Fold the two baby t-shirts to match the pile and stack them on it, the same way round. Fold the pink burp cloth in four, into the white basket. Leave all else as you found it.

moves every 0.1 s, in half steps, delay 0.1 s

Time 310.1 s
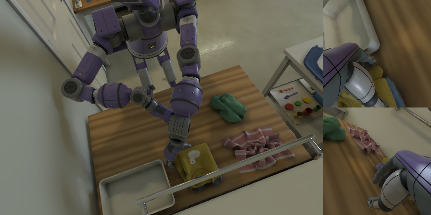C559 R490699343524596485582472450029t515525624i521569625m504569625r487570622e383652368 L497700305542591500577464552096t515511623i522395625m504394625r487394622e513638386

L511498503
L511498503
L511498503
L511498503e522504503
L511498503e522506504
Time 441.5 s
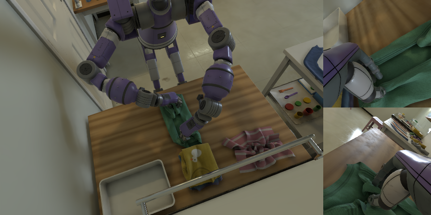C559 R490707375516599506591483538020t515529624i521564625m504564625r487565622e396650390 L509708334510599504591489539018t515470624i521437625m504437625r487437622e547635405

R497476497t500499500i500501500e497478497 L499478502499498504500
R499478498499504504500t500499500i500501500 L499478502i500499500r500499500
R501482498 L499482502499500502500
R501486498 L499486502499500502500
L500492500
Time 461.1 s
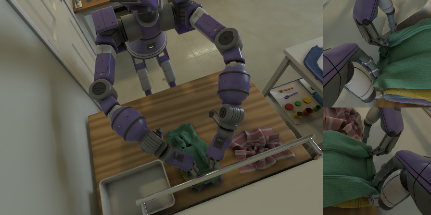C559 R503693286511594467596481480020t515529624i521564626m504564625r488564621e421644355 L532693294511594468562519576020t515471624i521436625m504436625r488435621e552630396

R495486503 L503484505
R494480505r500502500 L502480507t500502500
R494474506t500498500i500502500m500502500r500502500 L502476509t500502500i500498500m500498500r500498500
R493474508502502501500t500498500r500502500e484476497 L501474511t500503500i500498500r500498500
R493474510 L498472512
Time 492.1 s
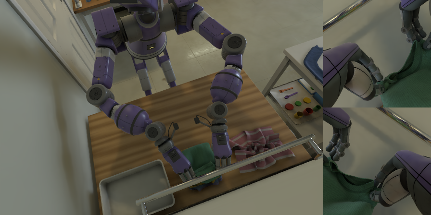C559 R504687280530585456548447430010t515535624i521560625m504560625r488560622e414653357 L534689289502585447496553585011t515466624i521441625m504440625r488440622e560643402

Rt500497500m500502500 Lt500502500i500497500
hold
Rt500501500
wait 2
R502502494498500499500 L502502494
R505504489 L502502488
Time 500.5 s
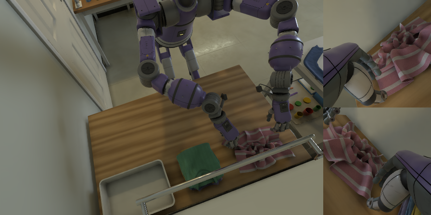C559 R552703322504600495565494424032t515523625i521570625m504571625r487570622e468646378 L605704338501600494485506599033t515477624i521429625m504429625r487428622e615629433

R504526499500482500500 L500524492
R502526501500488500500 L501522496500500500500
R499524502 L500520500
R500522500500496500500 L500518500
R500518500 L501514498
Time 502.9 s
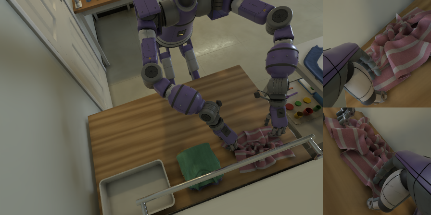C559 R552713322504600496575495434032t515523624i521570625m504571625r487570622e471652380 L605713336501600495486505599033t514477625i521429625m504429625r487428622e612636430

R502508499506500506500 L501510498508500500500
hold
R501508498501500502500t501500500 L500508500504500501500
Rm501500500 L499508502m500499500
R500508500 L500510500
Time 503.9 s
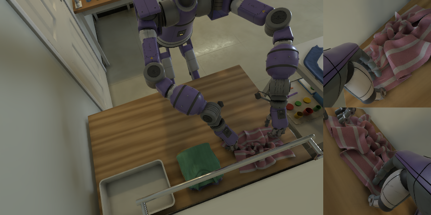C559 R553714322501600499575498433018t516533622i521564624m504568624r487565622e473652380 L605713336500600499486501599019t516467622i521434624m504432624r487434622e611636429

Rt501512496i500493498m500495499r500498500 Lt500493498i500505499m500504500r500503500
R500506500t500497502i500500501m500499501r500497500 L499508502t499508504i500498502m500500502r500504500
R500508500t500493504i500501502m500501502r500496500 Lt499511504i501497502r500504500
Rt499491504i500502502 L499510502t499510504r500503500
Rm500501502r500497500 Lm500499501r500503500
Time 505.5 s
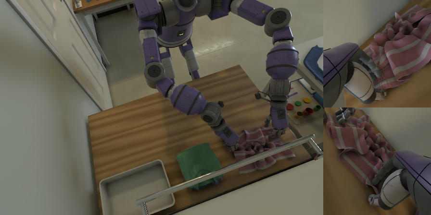C559 R553713322502600499575498433022t515531624i521567625m504567625r487566622e474652380 L605713336500600498486502599025t515473624i521433625m504434625r487433622e611637429

R498510499t502522492i499487496m500493498 L500510500t500491498i500504499m500502499r500505500
R501510498t503528488i499485495m500492497 Lt502480494i500510497m500505498
Rt501513495i500493498m500496499r500499500 Lt503469489i500517495m500508497
Rt501505499i500496500m500499501r500498500 Lm500507498r500501500
R498508499t500502500i500497500 L499508502t501487495m500505499r500502500
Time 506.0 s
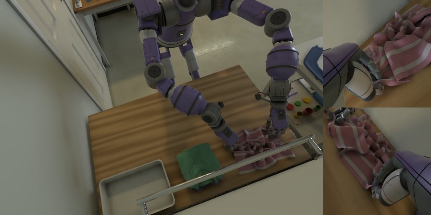C559 R553714322501600499575498433000t516546619i521559623m504560623r487561622e474652380 L605714336500600499486501599000t516455619i521442623m504440623r487438622e610637429

R500510500t500499501i500498500r500497500 Lt501493498i499507498m500502500r500503500
Rt500497502i500499500m500500501r500497500 L499510502t500498500i499504499m500501501r500504500
Rt500495502i500501501m500501501 Lt500502501i500503500m500500501
Rt500495502i500502501 Lt500504502i500502500r500503500
Rt500496501 Lt500505502i500501500m500499501r500501500
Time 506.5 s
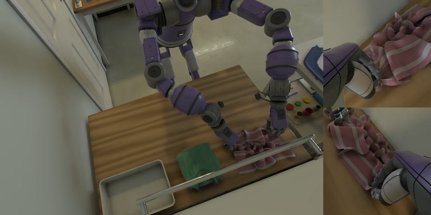C559 R553714322502600499575498433001t516543622i521558624m504559624r487557622e474652380 L605713336500600498486502599000t516455620i521442624m504442623r487442622e610637429

Rt499495501i500503501m500502501r500502500 L500512500t499507502i500499500m500498501r500498500
Rt499492502i501503502m500501502r500504500 Lt499509503i500497502m500497502r500495500
Rt499491503 Li500496502
Rt500495502i501504502m500503502r500499500 Lt500505502i500495502r500501500
R500512500t501507498i500498499m500499500r500495500 L500512500t501494499i500501500m500501500r500505500
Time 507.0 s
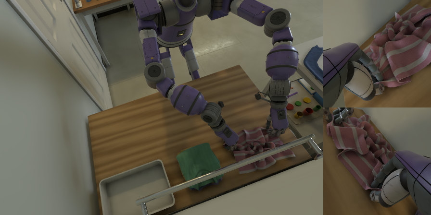C559 R553713322502600499575498433006t515537623i521558625m504559624r487560622e474652380 L605713335500600498486502599006t515463623i521443624m504442624r487439622e610637429

Rt500498501i500500501m500500501r500499500 Lt502485495i500506498m500503499
Rt500497501 Lt502483494i500507498m500504499
Rt500496501i500502501r500499500 Lt502483492i500509496m500505498r500502500
R498512499t500507498i500497499m500499500r500495500 Lt502484493
Rt501516495i500493497m500496499 L500510500t502485494i499508497
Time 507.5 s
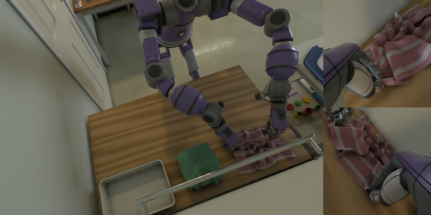C559 R554713322502600499575498433005t515537624i521556625m504558625r487559622e474652380 L605713335500600498486502599000t516458622i521444624m504444624r487444622e610637429

R498510499t501516494i499492497m500496498 L500510500t502486494m500503499
Rt502518492i499490496m500495498 Lt503478489i499513495m501505498
R498510499t502517493r500499500 L502512501i499514495r500501500
Rt503524488i499486494m500493497 Lt504476488i499515494m501506498
Rt503525487i499485493m500492497
R498512499t503525487i500484493 L502512499t504475487i500516493m500507497
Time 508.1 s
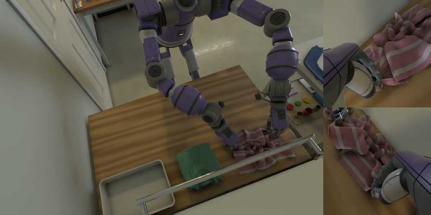C559 R554713322502600499575498434000t516544622i520555624m504556624r487553622e475652380 L605713335500600498486502599000t515457622i520444624m505445624r487446622e610637428

Ri501483493m501493497r500499500 Lt504474487r500501500
Rt504524487
R500512500m501493497r500499500
Rt503524487r500499500 Lm500507497
Lr500501500
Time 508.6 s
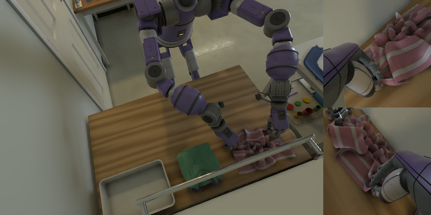C559 R553713321502600499575498433000t516547621i525554624m504554624r487552622e475652380 L605713335500600498486502599000t515456622i522444624m504446624r487447622e610638428

Li498517493
Rr500499500
hold
L498512501
Lm501506497
Lt503474486
R499510502 L499510502
R499502502 L499502504
R498492501500502500500 L498494506500500500500
R493478502498506499500m501492497 L500478506498500499500
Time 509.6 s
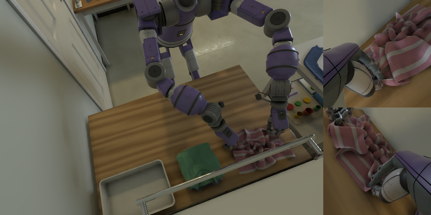C559 R553713322501600499575498433000t516548621i526554625m504554624r487551622e474652380 L605713335500600499486501599000t516455622i523444625m504447623r487448622e610637429

R491468503497508497500i494484493 L500464508496500499500m500507497r500501500
R488456505495508494500 L500456513492498498500
R486452506494510494500 L502454515490500499500
R483450507492512493500i496484492m500491495 L503452518488500498500
R481454509490512491500r500499500 L502452520488500498500i496518493e527468535
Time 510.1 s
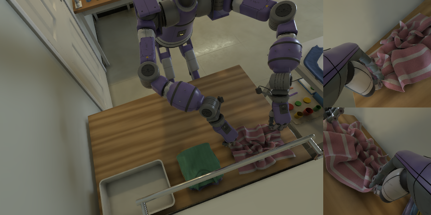C559 R551704322505600495570493429000t515550620i523553625m505555625r487551622e467648379 L605704338501600493485507599000t516455622i523444625m503447623r487449622e615631434

R479454508488512490500i497483492 L502454521486500498500e528470540
R478454510488512490500e456482501 L499454523484500499500i498518492
R478454512488512490500 L499456523484500499500t505475487i501519492
R478454512486512490500 L498454520484500499500
R478456510486510490500 L494456519484500497500m501507497r500501500
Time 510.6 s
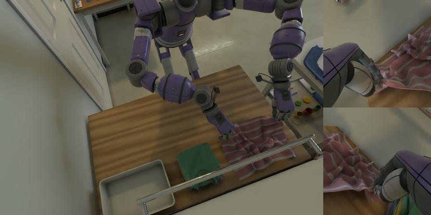C559 R545690325513598482559478422000t514550620i521554625m504555625r487550622e453644379 L606690343503597478485522596000t515454622i520443625m503448624r487449622e624625446

R478456510486508490500 L494456519484500497500t505475486
R480456511486508490500 L494456519482500499500
R479454513485508489500 L494454519480500498500t505474486
R479456513484508491500 L492456519480498498500e515502532
R479456513484508491500 L492456519482498497500
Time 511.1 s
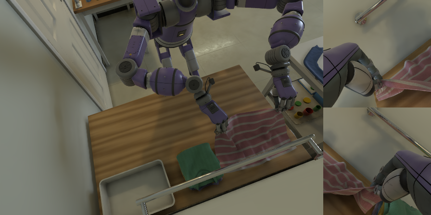C559 R540679327520593469551463422000t514550620i521554625m504555625r487550622e445644381 L604679347506593463486537592000t514454622i519443625m503448624r487450622e628626454

R478456510484506491500e470494510 L493456517482498497500
R478456510484506491500e474494509 L493456517482500499500
R479456508484506491500e472494510 L493456515482500499500
R479458508486504492500 L492456512484500497500
R479456506486504492500 L488456511484498497500
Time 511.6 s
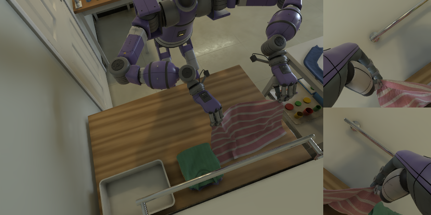C559 R535667329526585454542448426000t514550620i521555625m504555625r487550622e437643383 L602667351509585448486553584000t514454622i518443625m503448624r487450622e631626462

R479458506485504493500 L486458511484498497500
R479456506485504493500 L484456510484500497500
R478456504485504493500 L483456507484500497500
R478456504485502493500 L482456505484498497500
R478456504487502494500 L480458504486498498500e497490497
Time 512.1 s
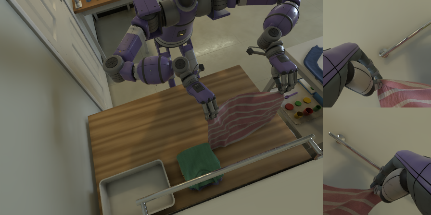C559 R528653330530575441535434433000t514550620i521555625m504555625r487550622e430642387 L598653353512575435487566574000t514454622i518443625m503448624r487450622e632627465

R480460502490502493500 L478460504486500498500
R483466501489502495500e481488509 L482466503488500498500
R487478500493500496500 L487476500492500500500
R492484500494500498500 L492484500494500498500
hold
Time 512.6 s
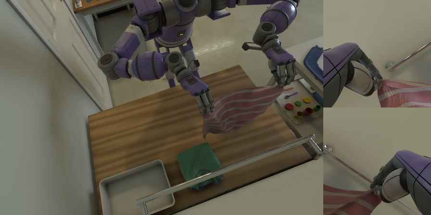C559 R524644330533568435531427439000t514551620i521555625m504555625r487550622e426640389 L594644354513568428488573567000t514454622i518443625m503448624r487450622e632626464

hold
R500500500 L500500500
hold
hold
hold
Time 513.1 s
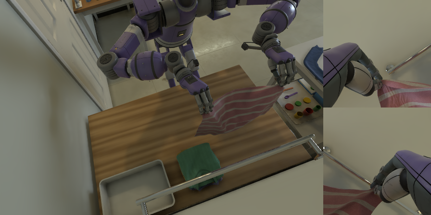C559 R524643330533568434531427440000t514550620i521555625m504555625r487550622e426640389 L594644354514568427488574566000t514454622i518443625m503448624r487450622e632626464

hold
hold
hold
hold
hold
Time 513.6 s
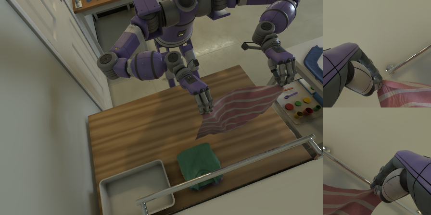C559 R524643330533568434531427440000t514550620i521555625m504555625r487550622e426640389 L594644354514568427488574566000t514454622i518443625m503448624r487450622e632626464

hold
hold
hold
hold
hold
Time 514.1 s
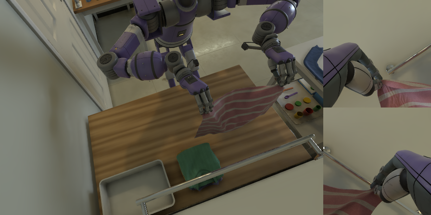C559 R524644330533568434531427440000t514550620i521555625m504555625r487550622e426640389 L594644354514568428488574566000t514454622i518443625m503448624r487450622e632626464

R496500499 L498500499
R492500498 L496500499
R488500498501502498500 L494500498502498501500
R484500497502504499500 L494500498
R481500494 L492498500500498500500
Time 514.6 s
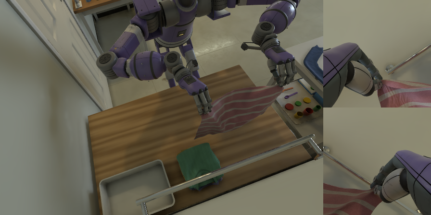C559 R522644330533568434530426439000t514550620i521555625m504555625r487550622e425640389 L593644354514568428488573567000t514454622i518443625m503448624r487450622e632625463

R477498493 L490498499500496500500
R475500494500504500500 L488500498
R476500495502504501500 L490500497502498501500
R479500494 L492500498502498501500
R477498493502502501500 L490498497502496501500
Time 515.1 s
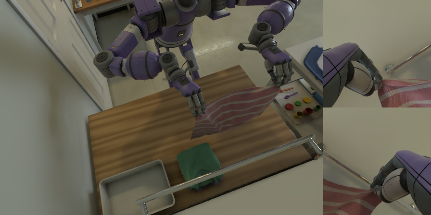C559 R516644328530569434529428437000t514550620i521555625m504555625r487550622e420639392 L591643353515569429486573567000t514454622i518443625m503448624r487450622e630625460

R478500496500504500500 L490500499
R480500496500504500500 L492500500
R487500496 L494500498500498500500
R492500498
L498500499
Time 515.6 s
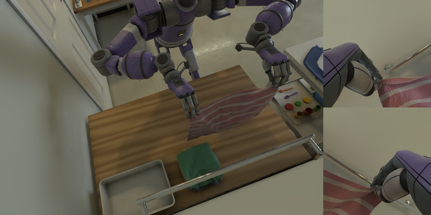C559 R511643327529569434527428436000t514550620i521555625m504555625r487550622e418639394 L588643353517569430484572567000t514454622i518443625m503448624r487450622e629624458

R498500499
hold
hold
hold
hold
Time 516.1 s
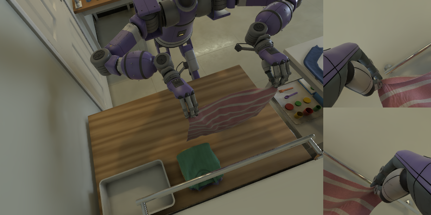C559 R511643327529569434527428436000t514550620i521555625m504555625r487550622e417639394 L588643353517569430484572567000t514454622i518443625m503448624r487450622e629624457

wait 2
R501506498502500501500 L501506498502500501500
R501514496 L503514497504500501500
R500522494504502501500 L504522495504500501500e499498498
R500528494506502502500 L504528495506500502500
R499532496507500504500e502500499 L503530497508500502500
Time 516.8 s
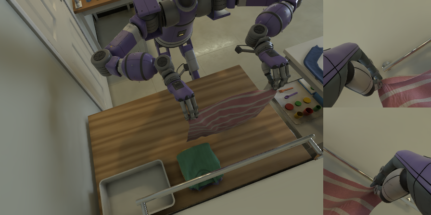C559 R511648326528572436528430434000t514550620i521555625m504555625r487550622e418640394 L589648352516572432483570570000t514454622i518443625m503448624r487450622e629624457

R498534499509500505500e500496500 L502534501510500503500
R496532505511500505500 L500534508512500502500
R494532513515500507500 L498534514514500502500
R494532521515500507500 L494532519516500503500
R492530525515500507500 L492530525517500505500
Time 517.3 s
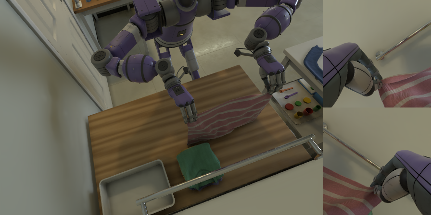C559 R510656328524579443531438428000t514551620i521555625m504555625r487550622e418640394 L589656354514578440482562576000t514454622i518443625m503448624r487450622e629625457

R491530524515500507500 L492528527515500505500
R491526524515500505500 L492526525516500503500
R492526525515500505500 L492526525516500503500
R492526527515500507500 L492526527516500503500
R491526529517500507500 L492526527515500505500
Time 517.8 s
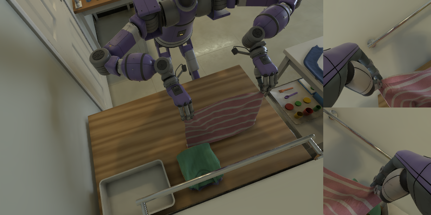C559 R507664335520587454534450420000t514551620i521555625m504555625r487550622e416640396 L586664361511587452480550584000t514454622i518443625m503448624r487450622e630625458

R492524527517500507500 L492524527515500505500
R492524527515500507500 L491524529518500503500e499490504
R492524527515500507500t505520489e495494503 L491526529518500503500e499488502
R492524527515500507500 L490524526516500503500
R492524527515500507500 L491524524516500503500
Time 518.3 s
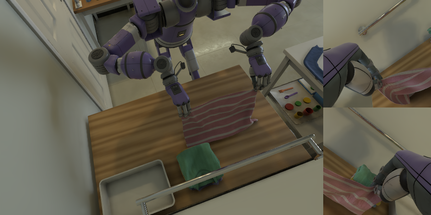C559 R505671343514594467537465414000t514551620i521555625m504555625r487550622e414639397 L584671370508594466478535591000t514454622i518443625m503448624r487450622e630624460

R492528527517500507500 L490526526516500503500
R492526527515500507500 L492526527515500505500
R490526526515500507500 L492526527515500505500
R492526527515500507500 L492526527516500503500
R492526527515500507500 L490526526516500503500
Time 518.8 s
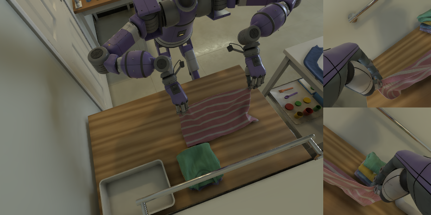C559 R502679351508598481539479410000t514551620i521555625m504556625r487550622e414639398 L581678377505598479477521595000t514454622i518443625m503448624r487450622e630625460

R492526527515500507500 L490526526518500503500
R492526527517500507500 L492526527517500505500
R492526527517500507500 L492526525517500505500
R492526527519500508500 L492526525520500504500e497496495
R492526525520500508500 L491526524520500504500e496494493
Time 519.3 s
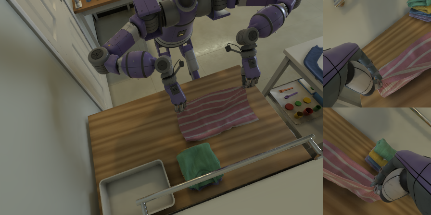C559 R500685358503600493540493408000t514551620i521555625m504556625r487550622e414640398 L579685384501600494477506597000t514454622i518443625m503448624r487450622e630626460

R494524521519500508500 L491524522520500504500e498498493
R494522519517500507500 L494522519520500504500e496498493
R496514513513500506500 L496514513514500502500
R497510510509500505500e508496494 L497510510510500503500
R499504504506500502500 L498504506506500502500
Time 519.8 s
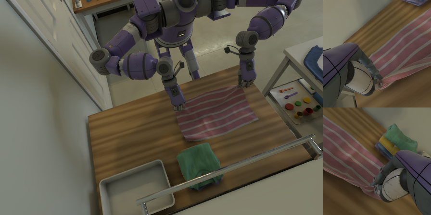C559 R498690364496600508540509409000t514552620i521555625m504556625r487550622e415641397 L577690390498600509477491597000t514454622i518443625m503448624r487450622e629625457

R499502502
hold
hold
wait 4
R499500502501500502500 L499500504502500501500
R498502506505500504500 L498502506504500501500
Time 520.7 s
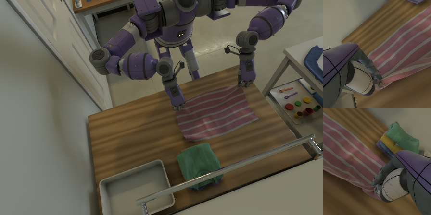C559 R498691364496599510539511409000t514552620i521555625m504556625r487550622e415640396 L577691390497599511477489597000t514454622i518443625m503448624r487450622e629624457

R497504510507500504500 L497504510508500502500
R496504513510500503500 L494504513512500502500
R495504517513500506500 L493504517514500502500
R492504519515500507500 L494504519514500502500
R494504519515500507500 L494506519513500504500
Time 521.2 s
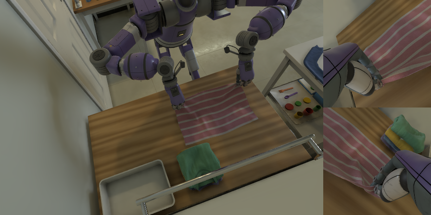C559 R496692368491598518539520410000t514552620i521555625m504556625r487550622e416640396 L575692394495598520477480595000t514454622i518443625m503448624r487450622e629624456

R494504519513500506500 L494506519513500504500
R494506519513500506500 L494506519514500502500
R494506519513500506500 L494506521514500502500
R494506519511500505500 L494506519511500503500
R495506515510500503500 L495504515510500503500
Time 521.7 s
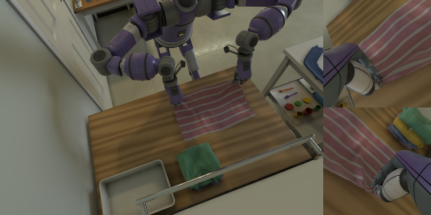C559 R494693373486594530537533413000t514552620i521555625m504556625r487550622e417640395 L573693400493595532478468592000t515454622i518443626m503448624r487450622e629624456

R497504511508500502500 L497504511508500502500
R498502508 L496502507506500502500
hold
R499500502
hold
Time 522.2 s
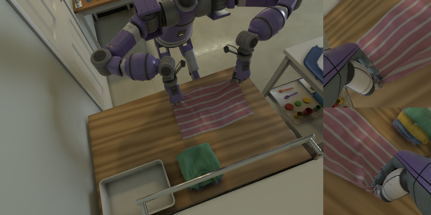C559 R494694376485593534537537415000t514552620i521555625m504556625r487550622e417640395 L572694402491593536478463590000t515454622i518443626m503448624r487450622e629624455

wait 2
R501496496 L503496497
R503492490502502501500 L505492491
R505486485 L507486485501500498500
R506484479500502500500 L508484480501498498500
R508484473500502500500 L510482474
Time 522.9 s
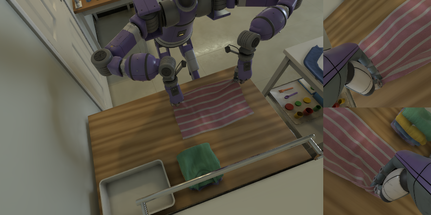C559 R494692374485593535536538415000t514552620i521555625m504556625r487550622e418639394 L574692400492593536478463590000t515454622i518443626m503448624r487450622e628624455

R512484468502502501500 L514484469
R512486466 L514486467502500501500e491488487
R511488464504500501500 L513488464
R512490462 L514490462504500501500
R512494462504500501500e526492483 L514496462
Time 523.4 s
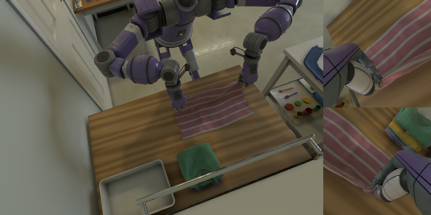C559 R497688365485592537535540415000t514552620i521555625m504556625r487550622e423638391 L577688391491592537478462590000t515454622i518443626m503448624r487450622e626621452

R511500464503500503500e524492484 L513500464504500501500
R513502464503500503500 L513502464506498502500
R513508464506502502500 L513506464506498502500
R512512460506502502500 L513512464506498502500
R511516464506502502500 L512516468506498500500
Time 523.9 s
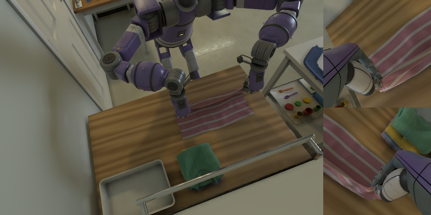C559 R501688355484590541533544417000t514552620i521555625m504556625r487550622e430637386 L581688382489590542477456587000t515454622i518443626m503448624r487450622e623622446

R512516466505502504500 L512516468506498500500e484504476
R512518468505500504500 L511518470504500501500e483504474
R510520467506500502500 L511520470504500501500
R509526469504500501500 L509526471506500502500
R509528469504500501500 L509528471506500502500
